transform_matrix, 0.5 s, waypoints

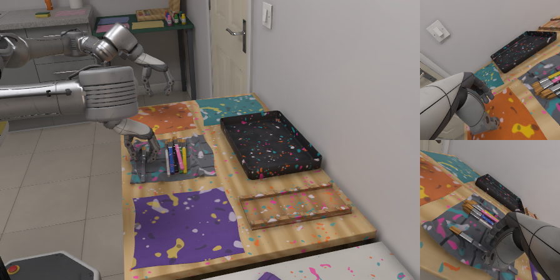R 509 -14 829, 0 0 -100, 100 -7 0, 20, tips 16 32 134, 25 69 135, 6 69 135, -11 71 132. L 596 243 933, 0 -5 -100, -100 0 0, 40, tips 14 -23 134, 25 -79 135, 6 -79 135, -11 -79 131. Base. Camera 524 -1008 1427, 17 85 -49, 97 -22 -4
right matrix: 0.072 0.997 -0.002 0.509 0.997 -0.072 0.003 -0.014 0.003 -0.002 -1.000 0.829; gripper: 0.020; thumb: 0.016 0.032 0.134; index: 0.025 0.069 0.135; middle: 0.006 0.069 0.135; ring: -0.011 0.071 0.132
left matrix: 0.004 -1.000 0.002 0.596 -0.999 -0.005 -0.049 0.243 0.049 -0.002 -0.999 0.933; gripper: 0.040; thumb: 0.014 -0.023 0.134; index: 0.025 -0.079 0.135; middle: 0.006 -0.079 0.135; ring: -0.011 -0.079 0.131
base: 0.000 0.000 0.000

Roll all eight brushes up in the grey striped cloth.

right matrix: 0.072 0.997 -0.002 0.509 0.997 -0.072 0.003 -0.014 0.003 -0.002 -1.000 0.818; gripper: 0.022; thumb: 0.016 0.031 0.135; index: 0.025 0.070 0.136; middle: 0.006 0.070 0.136; ring: -0.011 0.070 0.132
left middle: 0.007 -0.078 0.135; ring: -0.011 -0.080 0.131
